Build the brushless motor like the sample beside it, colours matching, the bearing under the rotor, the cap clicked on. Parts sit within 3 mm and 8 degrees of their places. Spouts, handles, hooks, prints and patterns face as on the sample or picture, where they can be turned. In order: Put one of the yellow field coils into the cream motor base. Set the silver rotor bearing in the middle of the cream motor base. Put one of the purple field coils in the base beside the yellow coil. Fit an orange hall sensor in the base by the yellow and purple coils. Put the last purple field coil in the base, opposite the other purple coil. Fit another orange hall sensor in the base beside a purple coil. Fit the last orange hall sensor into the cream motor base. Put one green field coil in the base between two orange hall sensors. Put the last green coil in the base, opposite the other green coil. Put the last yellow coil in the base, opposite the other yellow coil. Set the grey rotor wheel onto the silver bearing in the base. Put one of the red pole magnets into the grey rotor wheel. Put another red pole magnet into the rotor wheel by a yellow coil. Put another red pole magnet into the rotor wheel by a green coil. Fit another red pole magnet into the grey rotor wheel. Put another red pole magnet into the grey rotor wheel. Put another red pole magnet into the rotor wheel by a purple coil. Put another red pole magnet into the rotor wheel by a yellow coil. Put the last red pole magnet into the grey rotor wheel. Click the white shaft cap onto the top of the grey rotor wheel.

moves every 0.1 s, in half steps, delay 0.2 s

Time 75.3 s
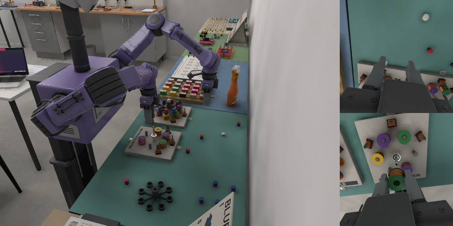C532 R472653478500600499477499403034e456572402 L542650512500600500473500404044e482567562

R492570510
R497544502
R500522500500502500500
R500508500
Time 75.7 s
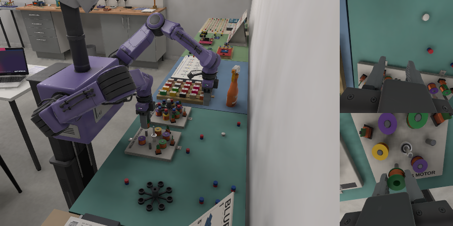C532 R468666483500600500474500403034e460576408 L542650512500600500473500404044e482567562

hold
hold
hold
R499502498
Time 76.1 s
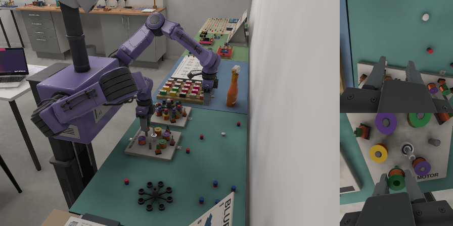C532 R468668483500600500473500404034e460577408 L542650512500600500473500404044e482567562

R499504498
R500508500
R500512500
R500518500
R500524500
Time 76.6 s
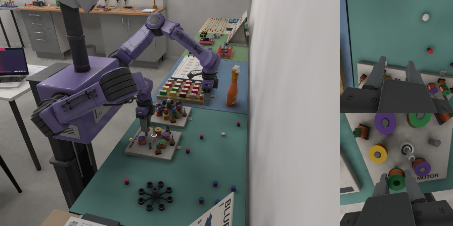C532 R468669483500600500473500404034e461577409 L542650512500600500473500404044e482567562

R500528500e511518502
R500532500
R500532500502500499500
R500528500
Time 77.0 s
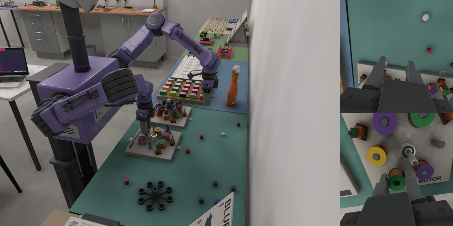C532 R468673483500600500473500404034e462578409 L542650511500600500473500404044e482567562

R500518500
hold
hold
hold
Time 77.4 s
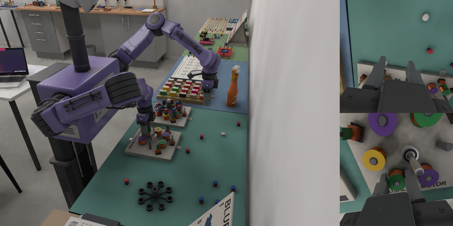C532 R468677483500600500473500404034e463581410 L542650511500600500473500404044e482567562

R499502498
R499500498500500500510
R500500500500500500509
R500500500
hold
